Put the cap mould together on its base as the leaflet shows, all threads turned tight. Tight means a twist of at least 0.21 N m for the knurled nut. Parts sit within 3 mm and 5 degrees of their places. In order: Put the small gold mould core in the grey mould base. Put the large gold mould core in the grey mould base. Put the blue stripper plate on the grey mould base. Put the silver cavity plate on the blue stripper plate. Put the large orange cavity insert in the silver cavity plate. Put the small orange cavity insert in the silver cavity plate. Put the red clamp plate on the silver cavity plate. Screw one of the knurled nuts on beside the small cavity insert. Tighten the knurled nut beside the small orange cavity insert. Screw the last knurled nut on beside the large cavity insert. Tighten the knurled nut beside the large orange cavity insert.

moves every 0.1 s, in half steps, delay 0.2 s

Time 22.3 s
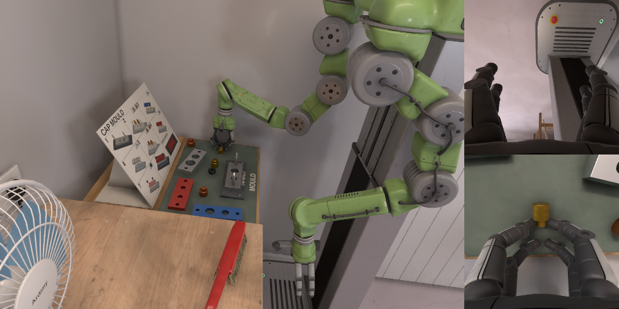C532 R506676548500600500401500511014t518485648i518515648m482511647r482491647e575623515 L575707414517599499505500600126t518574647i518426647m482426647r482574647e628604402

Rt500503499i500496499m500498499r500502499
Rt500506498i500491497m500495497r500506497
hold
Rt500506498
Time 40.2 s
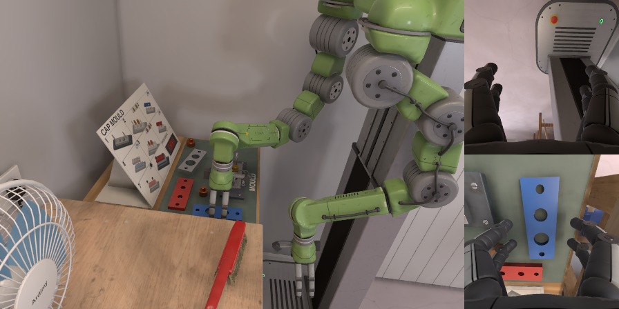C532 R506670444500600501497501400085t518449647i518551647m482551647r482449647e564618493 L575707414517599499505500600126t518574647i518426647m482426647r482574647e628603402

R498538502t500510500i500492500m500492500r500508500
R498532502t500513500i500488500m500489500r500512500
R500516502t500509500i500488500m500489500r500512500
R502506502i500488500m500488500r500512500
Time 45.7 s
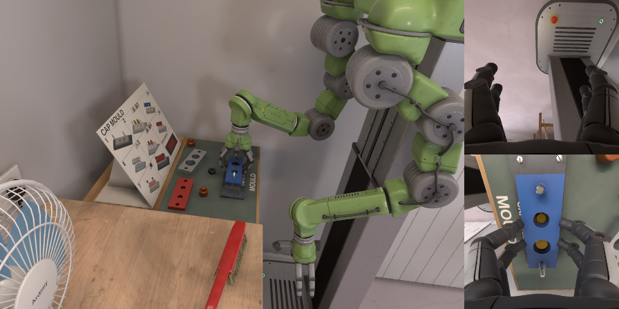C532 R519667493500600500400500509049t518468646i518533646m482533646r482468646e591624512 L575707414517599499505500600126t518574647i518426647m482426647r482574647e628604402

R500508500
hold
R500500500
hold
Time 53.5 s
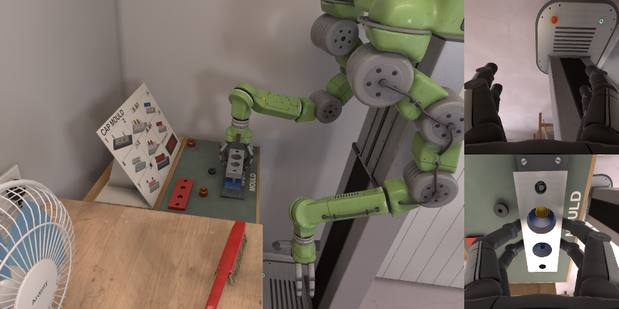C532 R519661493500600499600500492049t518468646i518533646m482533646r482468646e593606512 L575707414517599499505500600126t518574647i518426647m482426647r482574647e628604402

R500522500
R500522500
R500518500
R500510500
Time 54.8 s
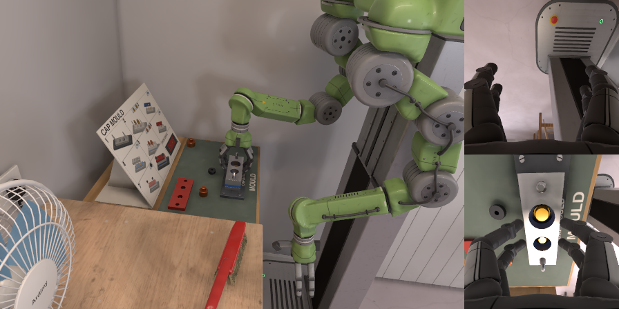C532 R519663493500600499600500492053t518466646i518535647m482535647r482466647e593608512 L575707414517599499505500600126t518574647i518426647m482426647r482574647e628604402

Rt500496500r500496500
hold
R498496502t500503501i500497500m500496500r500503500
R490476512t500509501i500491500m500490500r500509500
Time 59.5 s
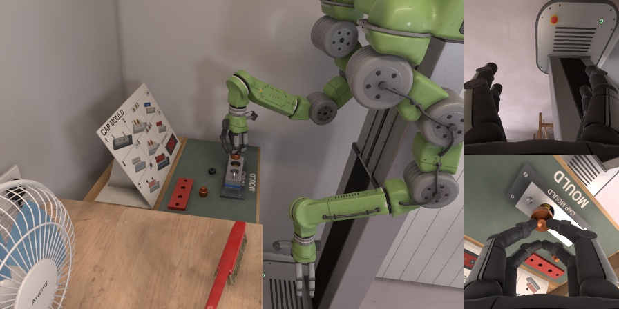C532 R516652498499600501558501419011t518487646i518514646m482506643r482494643e589609511 L575707414517599499505500600126t518574647i518426647m482426647r482574647e628604402

hold
hold
hold
hold
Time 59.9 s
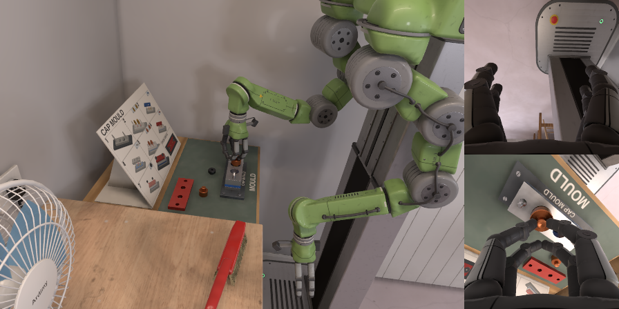C532 R516656497500600500557500418011t518487646i518514646m482506643r482494643e590611511 L575707414517599499505500600126t518574647i518426647m482426647r482574647e628604402

R500504502
R500510502
R500516500
R500520500
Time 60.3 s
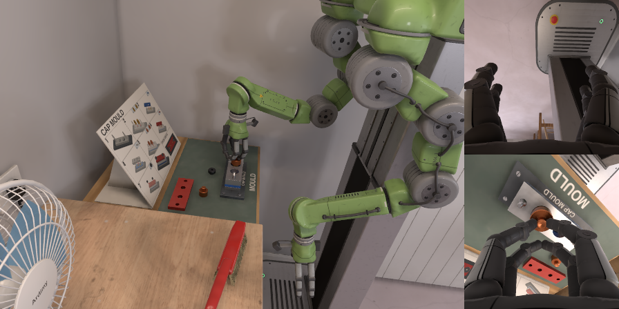C532 R516657497500600500557500418011t518487646i518514646m482506643r482494643e590611511 L575707414517599499505500600126t518574647i518426647m482426647r482574647e628604402

R500522500
R500522500
R500512500
R500504500
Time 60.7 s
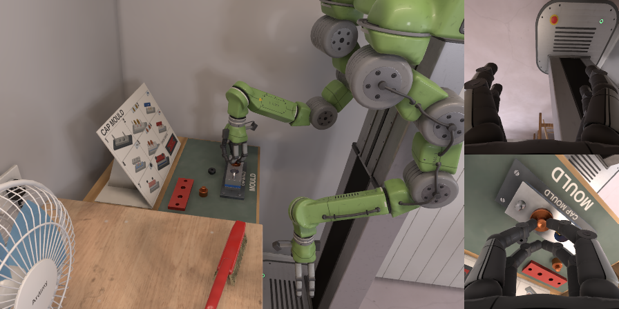C532 R516661497500600500557500418011t518487646i518514646m482506643r482494643e590613511 L575707414517599499505500600126t518574647i518426647m482426647r482574647e628604402

hold
hold
R502498500t500507497i500488495m500495498r500505498
R500494500t500502499i500496498m500498499r500502499
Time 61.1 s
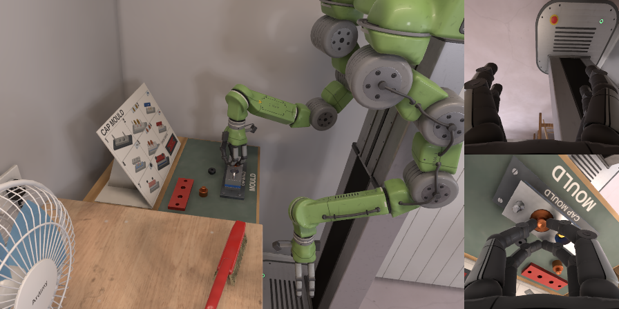C532 R516663497500600500557500418011t518487646i518514646m482506643r482494643e591613511 L575707414517599499505500600126t518574647i518426647m482426647r482574647e628604402

R493486493t500499500i500501500m500501500r500499500
R485478481t500499500m500501500
R463472455t500499500i500502500m500502500r500498500
R441476429t500494500i500506500m500508501r500492501
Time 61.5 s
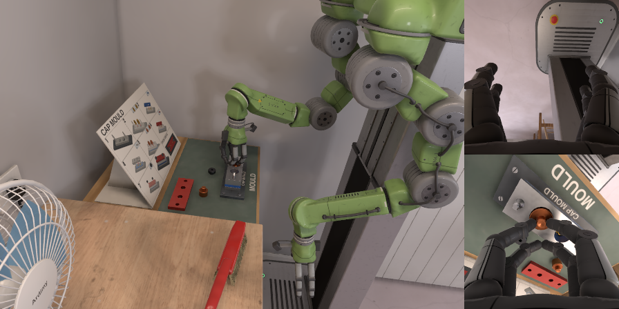C532 R515661496499600500556500417013t518486646i518515646m482507643r482493643e590613511 L575707414517599499505500600126t518574647i518426647m482426647r482574647e628604402

R424490410t500491500i500509500m500513502r500487502
R419512405i500507501m500513503r500487503
R420534407m500509502
R431548417498500500500m500505501r500495501
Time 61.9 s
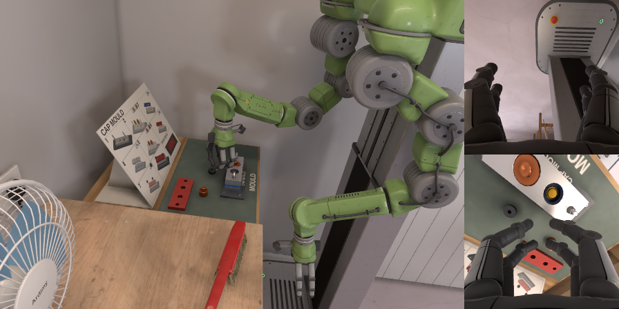C532 R502658481500600501557501418026t518479646i518521646m482516645r482484645e575612507 L575707414517599499505500600126t518574647i518426647m482426647r482574647e628604402

R453542443
R475526469
R491512490
hold
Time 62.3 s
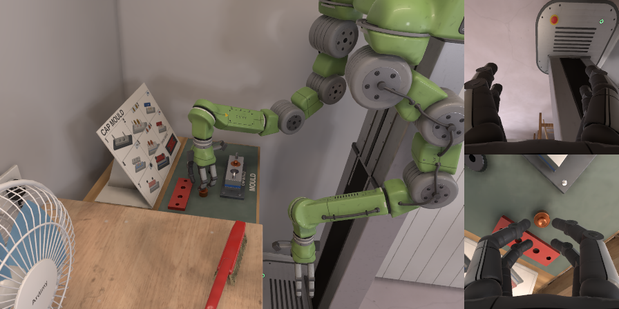C532 R489666466501600501557500418031t518477646i518523647m482523646r482477646e558613498 L575707414517599499505500600126t518574647i518426647m482426647r482574647e628604402

hold
hold
hold
hold
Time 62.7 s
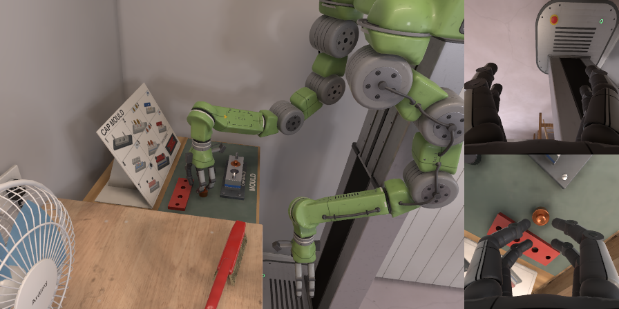C532 R489667465500600500557500418031t518477646i518523647m482523646r482477646e557613497 L575707414517599499505500600126t518574647i518426647m482426647r482574647e628604402

R502514502t500505500i500494499m500495500r500505500
R502526502t500511500i500488499m500490500r500510500
R500524500t500511500i500488500m500489500r500511500
R500514500t500501499i500497499m500497499r500503499
Rt500504498i500493497m500493497r500507497
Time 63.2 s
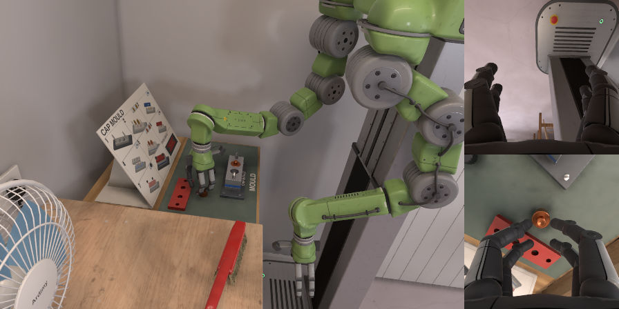C532 R489670465501600500557500418021t518481646i518519646m482519646r482481646e558614498 L575707414517599499505500600126t518574647i518426647m482426647r482574647e628604402

Rt500508496i500487494m500489495r500511495
Rt500511496i500486495m500487495r500513495
Ri500486495r500510496
Rt500511496m500493497
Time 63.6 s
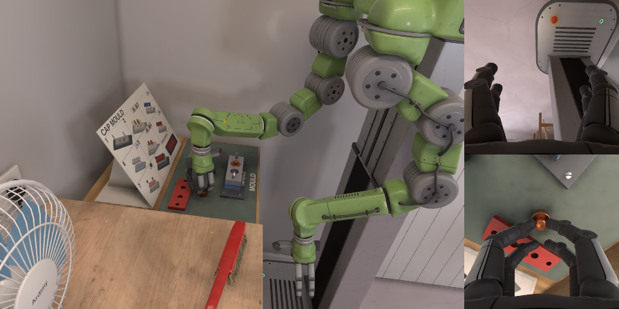C532 R489672465500600500557500418012t518485646i518513645m482509644r482490644e558615498 L575707414517599499505500600126t518574647i518426647m482426647r482574647e628604402

hold
hold
R507480505
R518452513500502500500
R537408531500506502500
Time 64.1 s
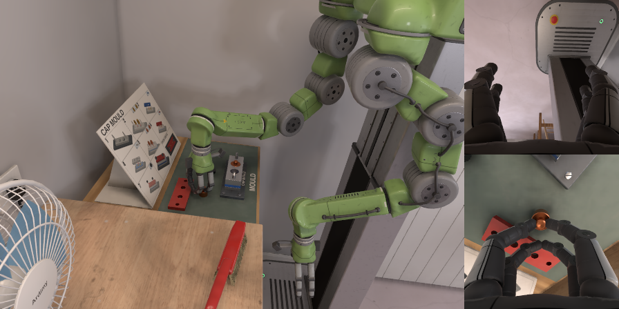C532 R489671465501600500557500418011t518486646i518513646m482506643r482494643e558615498 L575707414517599499505500600126t518574647i518426647m482426647r482574647e628604402

R559382546500508500500
R572400555500510500500
R578444558500510498500
R576494557502510498500e577492535
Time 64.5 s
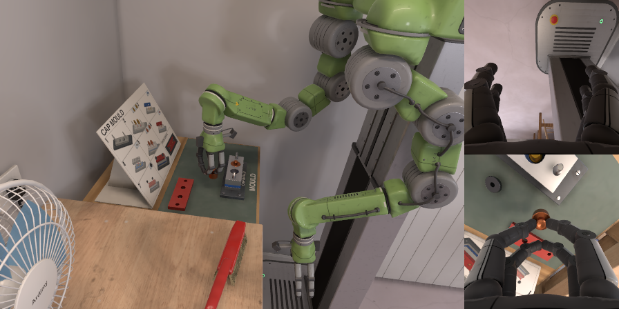C532 R498652472499600499553500415011t518486646i518513646m482506643r482494643e565611501 L575707414517599499505500600126t518574647i518426647m482426647r482574647e628604402

R566528552502510498500
R545540536
R525536520500504498500
R511520508
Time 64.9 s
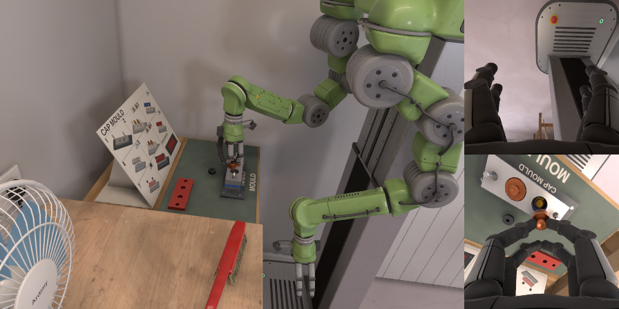C532 R513652484499600500547500412011t518486646i518513646m482506643r482494643e581610509 L575707414517599499505500600126t518574647i518426647m482426647r482574647e628604402

R504508503t500510496i500485493
hold
hold
R500502500
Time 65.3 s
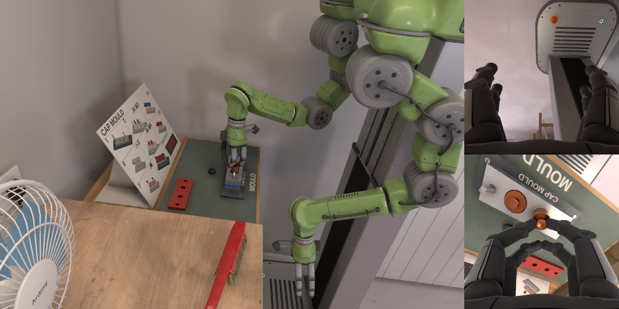C532 R515656485500600500546500411011t518486646i518513646m482506643r482494643e585612510 L575707414517599499505500600126t518574647i518426647m482426647r482574647e628604402

R498508502
R498514502
R500516500
R500516500
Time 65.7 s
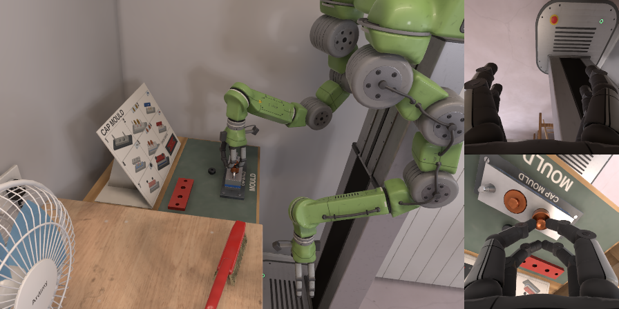C532 R515658485500600500546500411011t518486646i518513646m482506643r482494643e585613510 L575707414517599499505500600126t518574647i518426647m482426647r482574647e628604402

R500518500
R500518500
R502516500
R500508502
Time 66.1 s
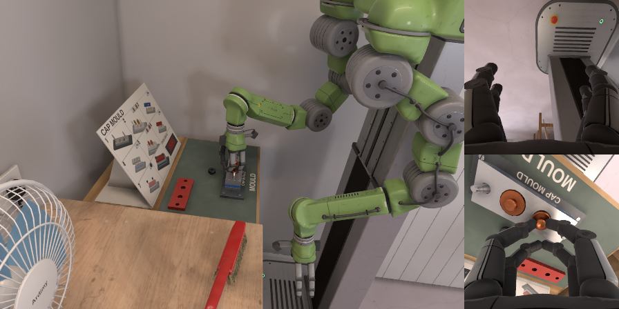C532 R515662485500600500546500411011t518486646i518513646m482506643r482494643e585614510 L575707414517599499505500600126t518574647i518426647m482426647r482574647e628604402

hold
hold
R500500500t500505498i500492497m500497499r500503499
R500496500t500499500i500499500m500499500r500501500
R500482500i500501500m500501500r500499500
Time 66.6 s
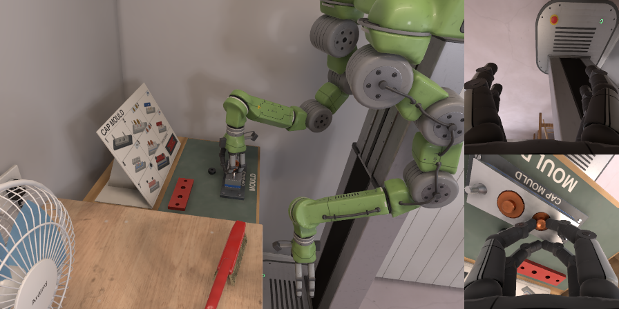C532 R515663485500600500546500411011t518486646i518513646m482506643r482494643e586615511 L575707414517599499505500600126t518574647i518426647m482426647r482574647e628604402

R500470500t500499500i500501500m500502500r500498500
R500478500t500499500i500502500m500502500r500498500
Rt500497500i500504500m500507501r500494501
Rm500509502r500492502
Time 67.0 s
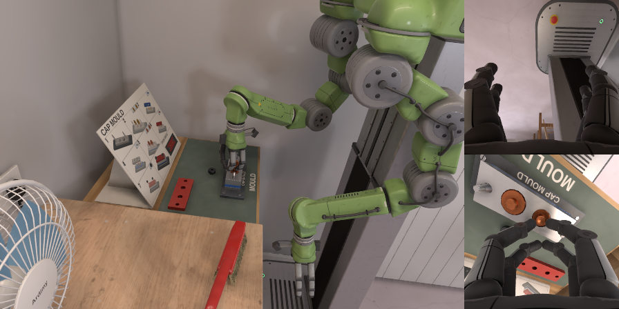C532 R515659485500600500546500411013t518485646i518514646m482508643r482492643e585614510 L575707414517599499505500600126t518574647i518426647m482426647r482574647e628604402

Ri500503501m500508503r500492503
R498496500t500497500i500504500m500507502r500492502
R490478496500494500500t500492501i500509501m500511502r500489502
R475462490500482500500t500487501i500513501m500515501r500485501
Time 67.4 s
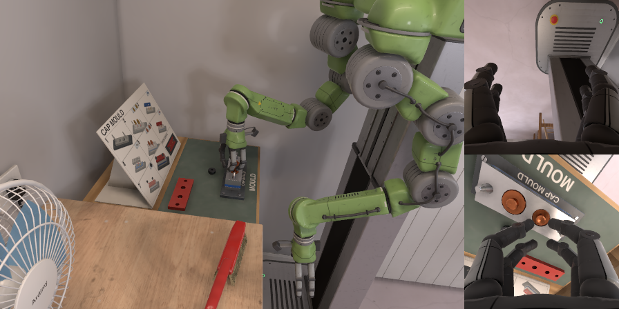C532 R515659485500600500546500411020t518482646i518518646m482516646r482484645e585614510 L575707414517599499505500600126t518574647i518426647m482426647r482574647e628604402

R443460474500458500500t500483500i500517500m500518500r500482500
R412470457500436500500t500482500i500518500m500519500r500481500
R387498447500422500500t500482500i500519500m500519500r500481500
R378534441500414500500t500486500i500516500m500516500r500485500
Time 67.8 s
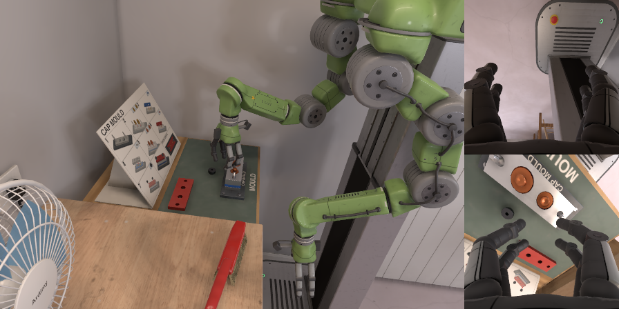C532 R506652481500600500564500423051t518466647i518533647m482533647r482467647e578610508 L575707414517599499505500600126t518574647i518426647m482426647r482574647e628604402

R380570443500416502500
R395590450500424502500
R429574466497448504500r500498500
R463544482497472504500
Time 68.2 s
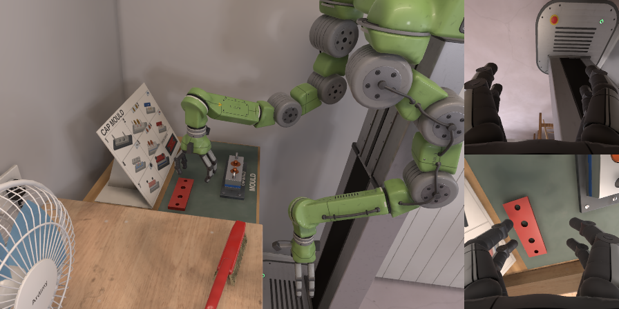C532 R482661470502600501596499472084t518450647i518550647m482550647r482450647e554607498 L575707414517599499505500600126t518574647i518426647m482426647r482574647e628604402

R487520494497488504500
hold
hold
hold
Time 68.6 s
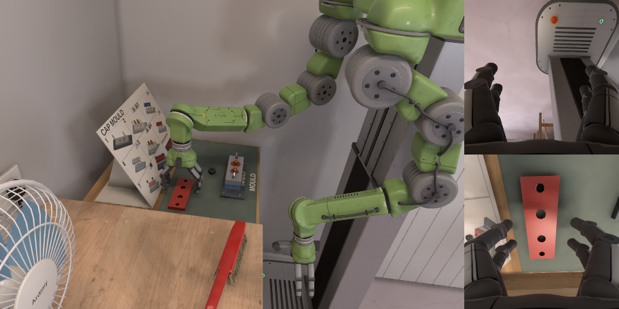C532 R474670466501600500600499492086t518449647i518551647m482551647r482449647e544606494 L575707414517599499505500600126t518574647i518426647m482426647r482574647e628604402

R502522502500500502500t500504500i500498500m500497500r500502500
R502538500t500509500i500492500m500492500r500508500
R502534500t500512500i500489500m500488500r500512500
R500516500i500489500m500488500r500512500
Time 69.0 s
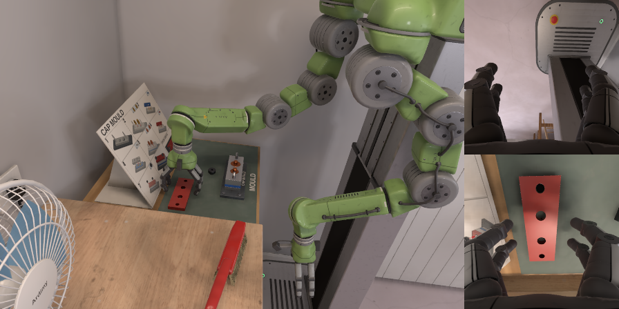C532 R474673466500600500600500492083t518451647i518550647m482550647r482450647e545607494 L575707414517599499505500600126t518574647i518426647m482426647r482574647e628604402

R502506502t500505500i500488500m500488500r500512500
Rt500505500i500488500m500488500r500512500
Rt500510500i500488500m500488500r500512500
R502500500t500512500m500500499r500500499
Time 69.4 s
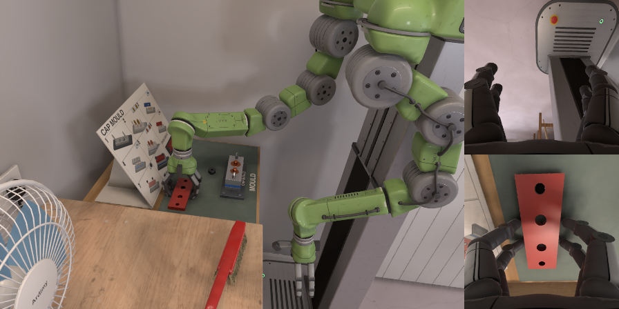C532 R474677466500600500600500492059t518462647i518537647m482536647r482464647e545609494 L575707414517599499505500600126t518574647i518426647m482426647r482574647e628604402

Rt500504499i500492498m500492498r500508498
Rt500515496i500475493m500475493r500525493
Rt500525491i500461484m500461485r500539486
Rt500530489i500457481m500457482r500543482
R504496503t500529490i500458482r500542483
R513480508
